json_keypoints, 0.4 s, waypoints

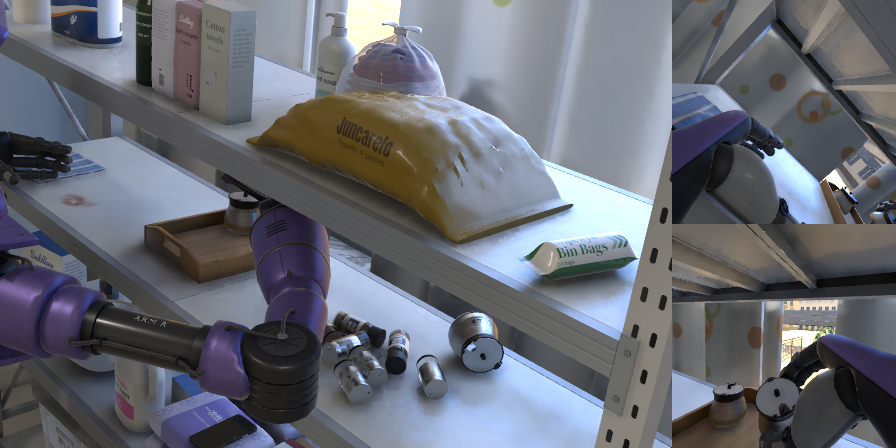R 793 -185 135, 22 68 -70, 89 15 43, 78, tips 27 27 218, 42 128 219, 11 135 220, -18 75 98, -39 73 89. L 518 452 91, 44 -89 -9, -90 -43 -5, 168, tips 26 19 216, 37 -182 218, 7 -183 219, -22 -184 213, -49 -181 180. Camera -458 -1663 948, 64 66 -39, 74 -66 9
{"right": {"points": [766.2, -266.2, 219.0, 749.3, -191.9, 114.0, 837.0, -177.3, 156.4], "thumb": [26.8, 26.7, 217.7], "index": [41.8, 128.1, 219.3], "middle": [11.0, 134.6, 219.6], "ring": [-17.7, 75.0, 97.9], "little": [-38.6, 73.4, 88.9]}, "left": {"points": [465.5, 559.6, 101.7, 433.3, 411.5, 85.6, 602.4, 492.9, 95.7], "thumb": [26.3, 18.5, 216.2], "index": [36.8, -182.4, 218.3], "middle": [7.0, -182.9, 219.2], "ring": [-21.9, -184.0, 212.8], "little": [-49.0, -180.8, 180.0]}}

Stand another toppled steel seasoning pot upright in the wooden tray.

{"right": {"points": [775.0, -207.3, 190.8, 742.1, -122.5, 101.9, 823.5, -113.8, 119.6], "thumb": [27.9, 52.2, 214.4], "index": [40.4, 118.1, 218.0], "middle": [10.6, 119.9, 216.3], "ring": [-18.1, 75.6, 97.2], "little": [-37.7, 73.3, 88.9]}, "left": {"points": [465.7, 560.5, 101.7, 433.4, 412.4, 85.7, 602.6, 493.7, 96.2], "thumb": [26.2, 18.5, 216.2], "ring": [-21.9, -183.9, 212.8]}}
